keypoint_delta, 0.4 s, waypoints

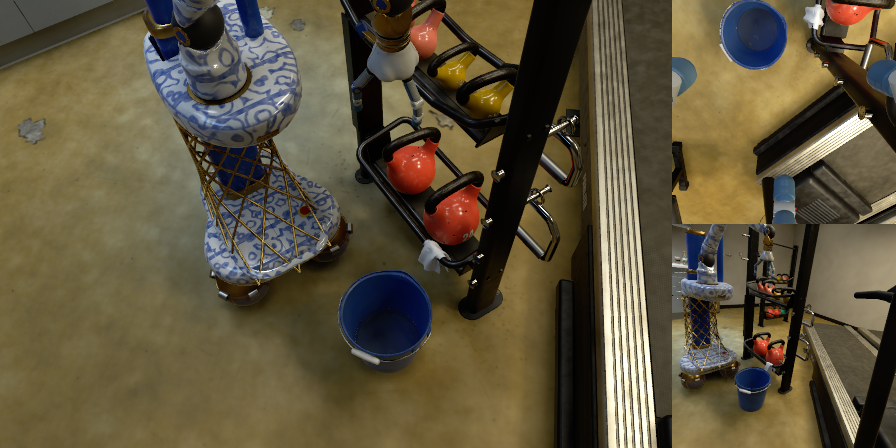R 36 772 790, 0 100 8, 99 -1 11, 118, tips 0 -69 147, 57 33 147, -57 33 147. Camera 1804, -8 83 55, 100 10 0

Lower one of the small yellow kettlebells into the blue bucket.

R563509536522502578516495453t500501500i502501500m498501500
